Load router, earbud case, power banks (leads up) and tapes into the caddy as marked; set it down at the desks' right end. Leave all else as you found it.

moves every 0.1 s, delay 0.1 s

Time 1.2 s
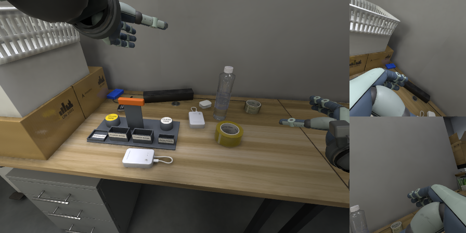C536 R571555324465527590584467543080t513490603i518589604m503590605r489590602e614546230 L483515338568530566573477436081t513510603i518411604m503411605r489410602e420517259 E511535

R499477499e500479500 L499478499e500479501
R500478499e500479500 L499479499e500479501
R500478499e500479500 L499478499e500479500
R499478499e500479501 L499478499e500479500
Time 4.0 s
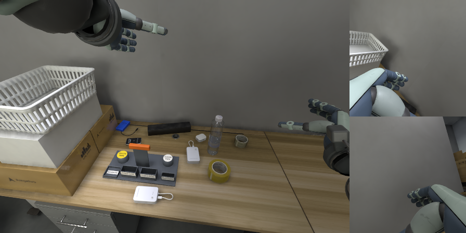C536 R571558324465527590584467543080t513490603i518589604m503590605r489590602e614546231 L483517338568530566573477436081t513510603i518411604m503411605r489410602e419517260 E511535

R499498499
hold
hold
hold
E495510
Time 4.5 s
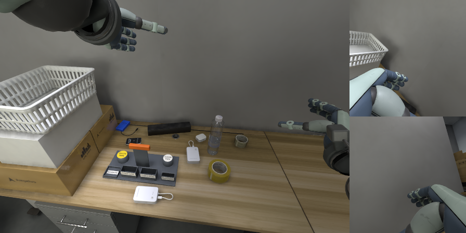C536 R571557324465527590584467543080t513490603i518589604m503590605r489590602e614546230 L483516337568530566573477436081t513510603i518411604m503411605r489410602e419517260 E511535

E482534
E467562
E458578
E462572
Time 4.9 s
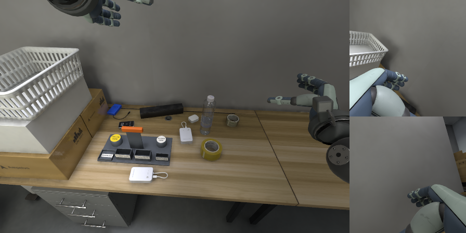C547 R560552333456527586579467551080t513490603i518589604m503590605r489590602e613541244 L472512337561530573579477443081t513510603i518411604m503411605r489410602e416512253 E505546

E475548
hold
hold
hold
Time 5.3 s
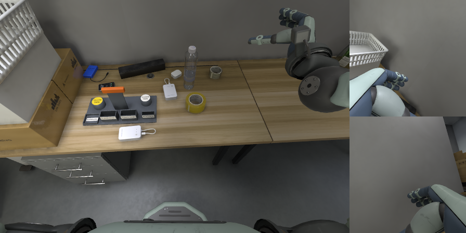C557 R551549340449527581574467558080t513490603i518589604m503590605r489590602e611537255 L462508336555530578584477450081t513510603i518411604m503411605r489410602e414508247 E500556

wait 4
Ri499500500m500492500r500497501
Ri497500500m500471494r500480499
Ri496500500m501453476r501451484
Ri496500500m502457464r502449462
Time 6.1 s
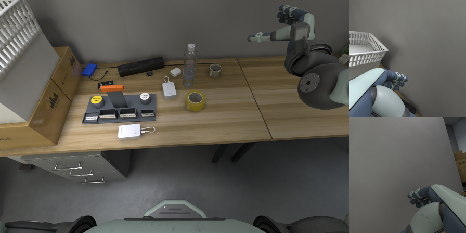C557 R551549340449527581574467558078t513490603i516589604m503571603r489578603e611537256 L462508336554530578584477451081t513510603i518411604m503411605r489410602e414508247 E500556

Rm502475467r502466457
Rm501492481
Rm500498492
Rm500500495r500500495
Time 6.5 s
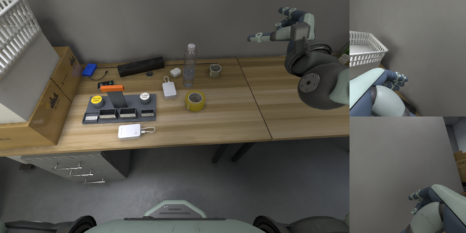C557 R551549340449527581574467558060t513489603i513588604m505537566r491533559e611537256 L462508336554530578584477451081t513510603i518411604m503411605r489410602e414508247 E500556

Rr500500497 B501501501
B507503505
Rm500500499 B516507512
B527512519
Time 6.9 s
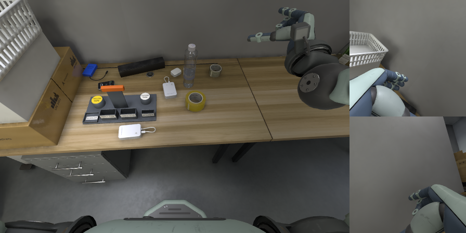C557 R551548340448527581574467558060t513489603i513588604m505537563r491533556e609537259 L462507336554530578584477451081t513510603i518411604m503411605r489410602e413508249 E500556

B536517526
B544521532
B550525538
B555527541
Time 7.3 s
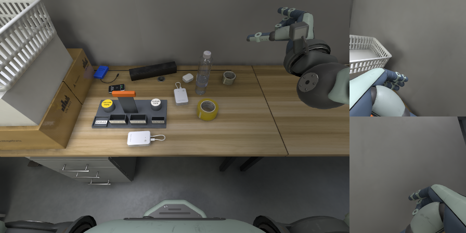C557 R550549340449527581574467558060t513489603i513588604m505537563r491533556e608537261 L462508336554530578584477451081t513510603i518411604m503411605r489410602e412508249 E500556

B557528542
B557528542
B555527541
B552525539
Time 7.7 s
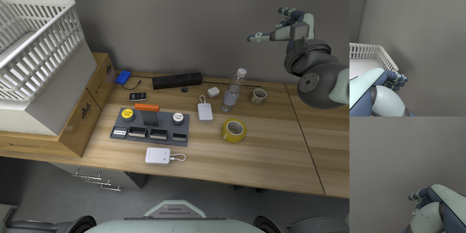C557 R551549340449527581574467558060t513489603i513588604m505537563r491533556e609537260 L462508336554530578584477451081t513510603i518411604m503411605r489410602e412508248 E500556

B547523535
B540519530
B531515524
B521510516
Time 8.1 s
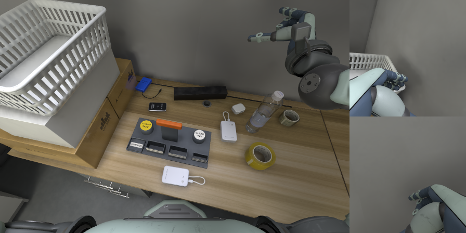C557 R551549339449527581574467558060t513489603i513588604m505537563r491533556e611537256 L462508335555530578584477451081t513510603i518411604m503411605r489410602e414508246 E500556

B511505508
hold
hold
hold
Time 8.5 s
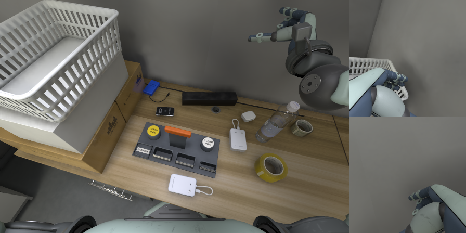C557 R551548339449527581574467558060t513489603i513588604m505537563r491533556e611537255 L462508335555530578584477451081t513510603i518411604m503411605r489410602e414508246 E500556

hold
hold
hold
hold
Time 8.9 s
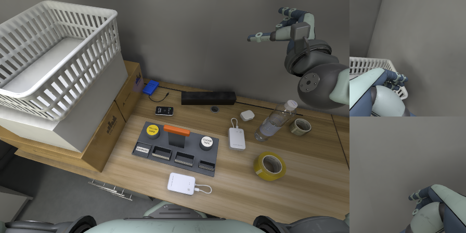C557 R551549340449527581574467558060t513489603i513588604m505537563r491533556e611537256 L462508336554530578584477451081t513510603i518411604m503411605r489410602e414508247 E500556

hold
hold
hold
R496506501499499500500t500502501i500498501
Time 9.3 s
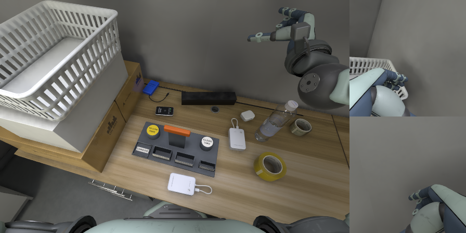C557 R551549340449527581574467558060t513489603i513588604m505537563r491533556e611537256 L462508336554530578584477451081t513510603i518411604m503411605r489410602e414508247 E500556

R491515503498498499500t500505501i500495501
R484527507495496498500
R478537509493493498500t500505501i500496500
R475544511491491498500
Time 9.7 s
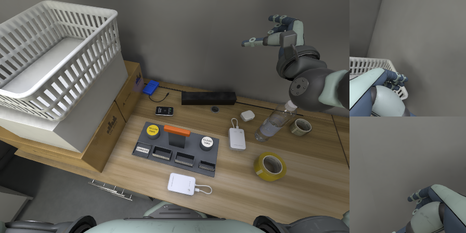C557 R546557342446532578571469563054t513493604i513583605m505537563r491533556e609538261 L462508336554530578584477451081t513510603i518411604m503411605r489410602e414508247 E500556

R475547512490491497500
R474547512490490496500
R473547512490490495500t500502500
R473546512490489495500t500502501i500495501m500500499r500500499e495520523
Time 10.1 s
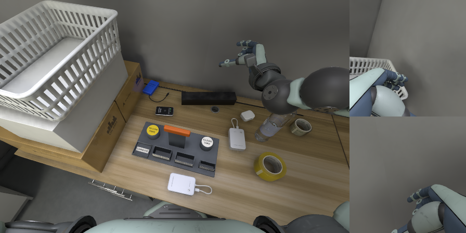C557 R534579347437546563559476577049t513497605i513581605m505537563r491533556e608545270 L462508336554530578584477451081t513510603i518411604m503411605r489410602e414508247 E500556

R473547512490489495500t500498499i499500500m501500500e493520523
R474547512491489495500t500499499i500499500m500499500e488518525
R474547512492490494500t500500499i500503500m500500501e485517526
R473547511492490494500e480515528
